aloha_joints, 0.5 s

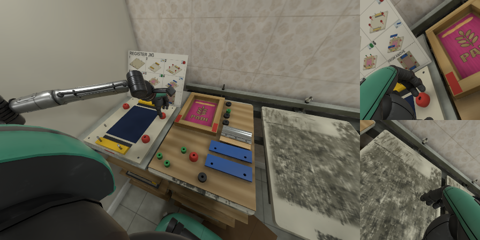R joints 13 42 15 126 43 -94 14, 447 -328 956, 1 -2 -100, 100 -1 1, 96, tips 15 -12 123, 21 106 124, 4 106 125, -13 107 122, -28 104 102. L joints 27 89 -26 127 53 -65 62, 450 372 915, 1 -1 -100, -96 -27 -1, 44, tips 15 -17 124, 24 -77 125, 6 -76 125, -10 -40 66, -21 -39 60. Torso joints 230. Base. Head 30 38. Camera 120 71 1286, 60 38 -71, 49 -87 -5
[0.474, 1.559, -0.449, 2.224, 0.920, -1.142, 1.077, 0.46, 0.015, -0.017, 0.124, 0.024, -0.077, 0.125, 0.006, -0.076, 0.125, -0.010, -0.040, 0.066, -0.021, -0.039, 0.060, 0.231, 0.734, 0.261, 2.196, 0.758, -1.646, 0.249, 1.00, 0.015, -0.012, 0.123, 0.021, 0.106, 0.124, 0.004, 0.106, 0.125, -0.013, 0.107, 0.122, -0.028, 0.104, 0.102, 0.230, 0.000, 0.000, 0.000, 0.522, 0.663]

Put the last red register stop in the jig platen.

[0.491, 1.504, -0.470, 2.348, 1.294, -0.916, 0.264, 0.46, 0.015, -0.017, 0.124, 0.024, -0.077, 0.125, 0.006, -0.076, 0.125, -0.010, -0.040, 0.066, -0.021, -0.039, 0.059, 0.232, 0.734, 0.260, 2.195, 0.758, -1.645, 0.249, 1.00, 0.015, -0.012, 0.123, 0.021, 0.106, 0.124, 0.004, 0.106, 0.125, -0.013, 0.107, 0.122, -0.028, 0.104, 0.102, 0.230, 0.000, 0.000, 0.000, 0.522, 0.663]
